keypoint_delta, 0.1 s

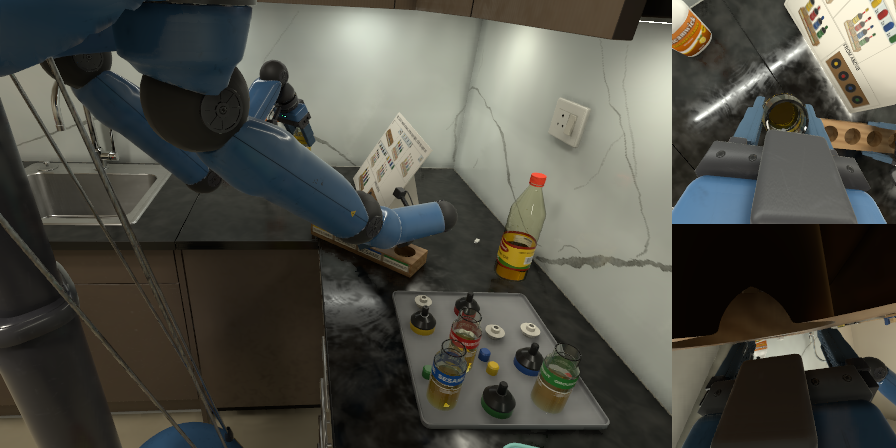R 125 571 974, -65 57 50, -61 0 -79, 90. L -83 378 1217, 32 87 39, 77 0 -64, 53. Base. Camera 616, 2 48 88, 100 -5 0

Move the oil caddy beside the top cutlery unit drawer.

R500502499502501504497501497 L500499499495500505505500497 B500500500
